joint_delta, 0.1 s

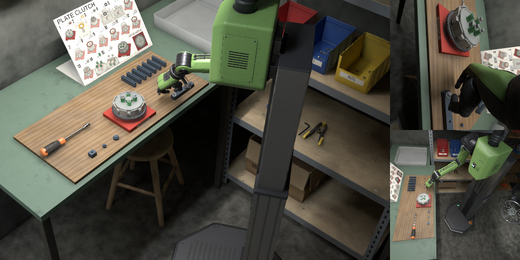R joints -18 24 103 -60 -10, 339 -360 907, -17 -50 -85, 94 17 -29, 7, tips 17 31 107, 18 63 108, 7 44 74, -10 40 66. Torso joints 931. Base. Camera -66 1304 2317, 13 -71 -69, -98 -21 4

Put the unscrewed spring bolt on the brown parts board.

R503499498497491501t500500500i500500500m500500500r500500500 B500500500
